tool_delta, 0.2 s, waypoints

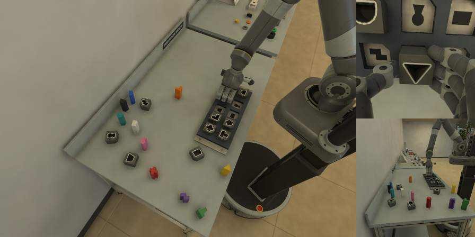R 301 855 694, 0 100 -1, -47 -1 -88, 48, tips 0 -35 175, 30 27 176, 0 36 178, -30 35 178. Base. Camera 927, 3 85 52, 100 -3 0

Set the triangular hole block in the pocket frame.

R499498504500500499485t500516496i500499500m500486497r500490498
